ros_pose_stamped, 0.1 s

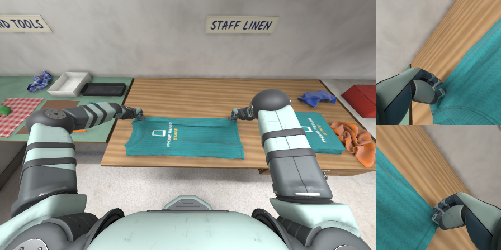R 630 -291 831, 0 0 -100, 100 -2 0, 0, tips 14 37 102, 19 49 105, 3 49 105, -11 45 102. L 635 303 832, 1 0 -100, -100 2 -1, 1, tips 14 -37 102, 17 -52 105, 3 -50 105, -11 -46 102. Base. Head 0 55. Camera 128 1 1490, 57 0 -82, 0 -100 0
right_pose: {position: {x: 0.6304, y: -0.2913, z: 0.8315}, orientation: {x: -0.715, y: -0.699, z: -0.001, w: 0.001}}
right_gripper: {position: 0.0000}
right_thumb: {thumb_x: 0.0140, thumb_y: 0.0368, thumb_z: 0.1021}
right_index: {index_x: 0.0186, index_y: 0.0489, index_z: 0.1049}
right_middle: {middle_x: 0.0033, middle_y: 0.0490, middle_z: 0.1046}
right_ring: {ring_x: -0.0108, ring_y: 0.0445, ring_z: 0.1024}
left_pose: {position: {x: 0.6348, y: 0.3034, z: 0.8318}, orientation: {x: -0.700, y: 0.714, z: -0.001, w: 0.003}}
left_gripper: {position: 0.0008}
left_thumb: {thumb_x: 0.0142, thumb_y: -0.0375, thumb_z: 0.1022}
left_index: {index_x: 0.0173, index_y: -0.0516, index_z: 0.1052}
left_middle: {middle_x: 0.0034, middle_y: -0.0501, middle_z: 0.1048}
left_ring: {ring_x: -0.0110, ring_y: -0.0459, ring_z: 0.1023}
base: {forward: 0.0000, left: 0.0000, turn_left: 0.000}
head: {pan: 0.001, tilt: 0.960}

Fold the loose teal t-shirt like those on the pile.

right_pose: {position: {x: 0.6338, y: -0.2920, z: 0.8266}, orientation: {x: -0.715, y: -0.699, z: -0.001, w: 0.000}}
right_gripper: {position: 0.0004}
right_thumb: {thumb_x: 0.0161, thumb_y: 0.0580, thumb_z: 0.0908}
right_index: {index_x: 0.0168, index_y: 0.0332, index_z: 0.0979}
right_middle: {middle_x: 0.0038, middle_y: 0.0419, middle_z: 0.1013}
right_ring: {ring_x: -0.0108, ring_y: 0.0450, ring_z: 0.1023}
left_pose: {position: {x: 0.6382, y: 0.3028, z: 0.8266}, orientation: {x: -0.700, y: 0.714, z: -0.002, w: 0.003}}
left_gripper: {position: 0.0000}
left_thumb: {thumb_x: 0.0167, thumb_y: -0.0581, thumb_z: 0.0909}
left_index: {index_x: 0.0167, index_y: -0.0341, index_z: 0.0981}
left_middle: {middle_x: 0.0040, middle_y: -0.0432, middle_z: 0.1014}
left_ring: {ring_x: -0.0110, ring_y: -0.0461, ring_z: 0.1022}
